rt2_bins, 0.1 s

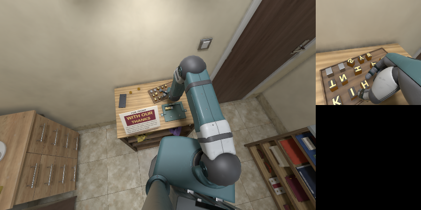R 543 277 46, -4 51 -86, 95 -24 -19, 17, tips 15 25 124, 15 69 125, 6 43 74. Base. Head 14 63. Camera 1 188 950, 44 11 -89, 24 -97 0

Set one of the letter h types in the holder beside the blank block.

0 129 128 125 127 129 130 211 128 128 128 128 128 128 128 128 128 128 128 128 128 128
